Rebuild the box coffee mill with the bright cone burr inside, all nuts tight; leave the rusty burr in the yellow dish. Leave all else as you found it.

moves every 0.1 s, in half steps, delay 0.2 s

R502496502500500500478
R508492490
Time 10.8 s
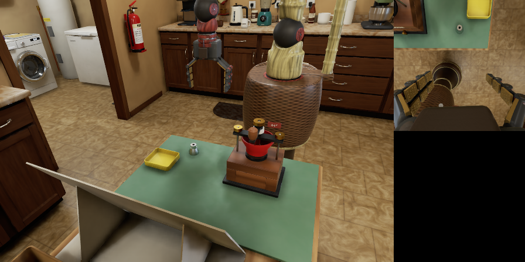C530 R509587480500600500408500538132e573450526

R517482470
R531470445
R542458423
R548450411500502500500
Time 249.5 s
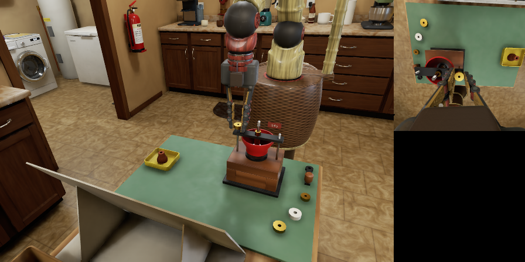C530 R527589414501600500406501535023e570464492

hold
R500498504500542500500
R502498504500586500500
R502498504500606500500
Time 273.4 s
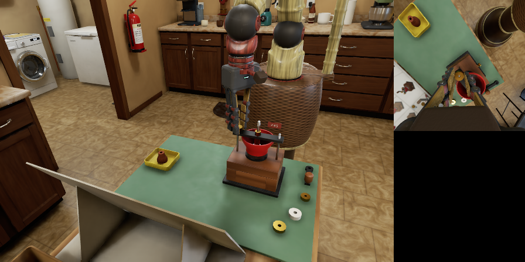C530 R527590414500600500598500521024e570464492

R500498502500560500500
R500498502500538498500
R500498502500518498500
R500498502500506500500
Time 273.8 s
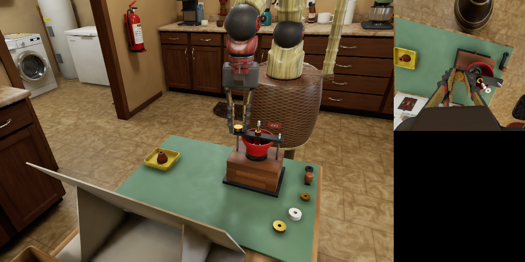C530 R527590414500600500597500477024e570464492

hold
hold
hold
hold
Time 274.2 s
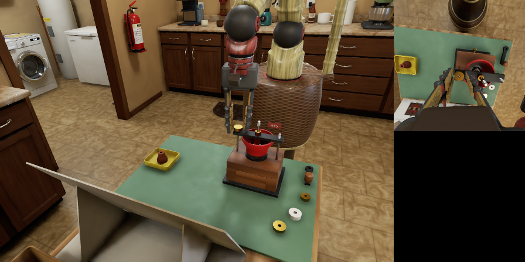C530 R527590414500600500596500472034e570464492

R500496502500454500500
R500496502500408500500
R500496502500384500500
R500496504500382500500
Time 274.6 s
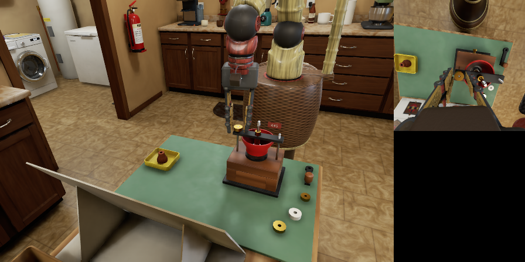C530 R527590414500600500600500503034e570464491

R500496504500382500500
R500496504500384500500
R500498502500384500500
R500498502500384498500
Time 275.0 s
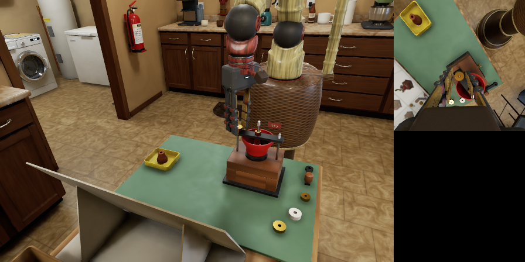C530 R527590414500600500572500569034e570464492

R500498502500382498500
R498496502500382500500
R500496502500384500500
R500496502500384500500
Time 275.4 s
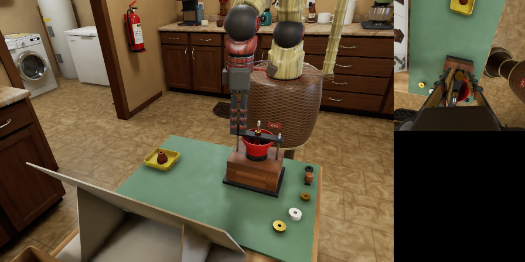C530 R527590414501600500497500600034e570465491

R500496502500384500500
R500496502498382500500
R500496504500382500500
R500496504500384500500
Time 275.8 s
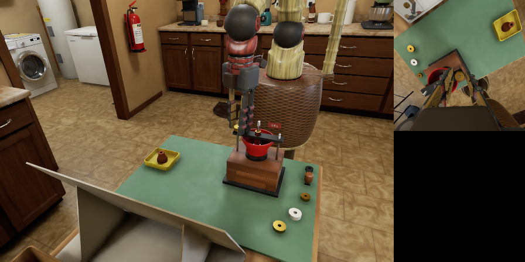C530 R527590414500600500417500557034e570464492

R500498502500384500500
R500498502500384500500
R500498502500382500500
R500496502500382500500
